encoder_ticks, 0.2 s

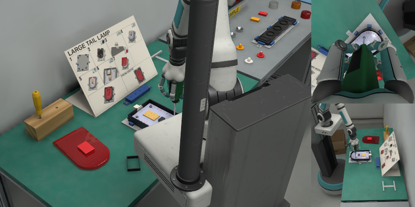R joints 20 22 130 0 25 -120, 435 -133 165, 3 -1 -100, -18 98 -2, 38, tips 0 -28 146, 27 -9 145, 11 23 145, -13 23 145, -24 -6 145. Torso joints 781. Base. Camera -606 655 1140, 65 -44 -62, -55 -84 2
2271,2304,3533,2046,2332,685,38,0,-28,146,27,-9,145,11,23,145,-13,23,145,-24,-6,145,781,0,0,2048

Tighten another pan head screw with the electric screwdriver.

2272,2319,3533,2049,2317,682,23,0,-5,134,-3,1,127,-1,-1,129,1,-1,128,5,1,127,780,0,0,2048
